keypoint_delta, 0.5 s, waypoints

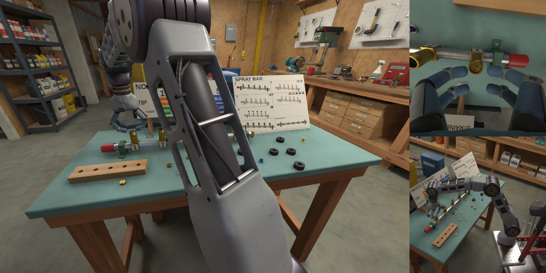R -295 271 582, -2 100 7, -95 1 -32, 30, tips 18 -23 131, 18 23 131, -18 23 131, -18 -23 130. Base. Head -47 27. Camera 366, 0 46 89, 100 0 0

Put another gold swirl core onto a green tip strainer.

R518496388516501483495501476t500495500i500506500m500505500r500495500 B500500500
